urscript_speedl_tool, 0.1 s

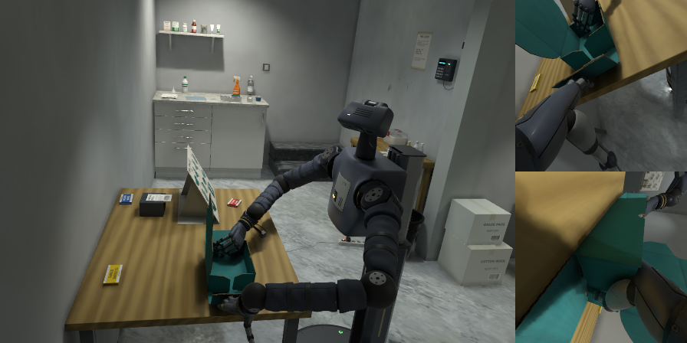R -88 832 1348, -81 57 -11, 16 3 -99, 0, tips 16 38 124, 25 51 125, 4 50 124, -12 48 121, -27 48 109. L 16 846 951, 0 100 0, 40 0 -92, 96, tips 15 37 106, 21 -130 107, 4 -130 108, -12 -131 104, -30 -124 85. Base. Camera 861, 3 34 94, 100 -8 0

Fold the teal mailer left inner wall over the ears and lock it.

speedl(in_tool([0.000, 0.000, 0.000, 0.00, 0.00, 0.00]), a=5) # right
rq_move(255) # right
set_thumb([0.000, 0.000, 0.000]) # right
set_index([0.000, 0.000, 0.000]) # right
set_middle([0.000, 0.000, 0.000]) # right
set_ring([0.000, 0.000, 0.000]) # right
set_little([0.000, 0.000, 0.000]) # right
speedl(in_tool([-0.003, -0.043, -0.076, 0.01, 0.00, 0.20]), a=5) # left
rq_move(0) # left
set_thumb([0.000, 0.000, 0.000]) # left
set_index([0.000, 0.000, 0.000]) # left
set_middle([0.000, 0.000, 0.000]) # left
set_ring([0.000, 0.000, 0.000]) # left
set_little([0.000, 0.000, 0.000]) # left
set_base([0.000, 0.000, 0.00])
